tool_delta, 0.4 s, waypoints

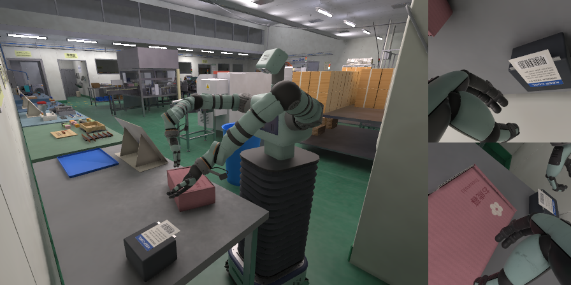R -183 389 913, -11 98 18, 30 21 -93, 54, tips 13 6 105, 18 72 105, 3 73 105. L -133 360 591, -62 6 -78, 48 -76 -44, 26, tips 13 -20 105, 18 -58 106, 4 -58 105. Base. Camera 545, 0 31 95, 100 1 0

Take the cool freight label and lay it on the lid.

R500500501500500500501t500500500i500500500m500500500 L551455488507496555499t500501500i500500500 B500500500
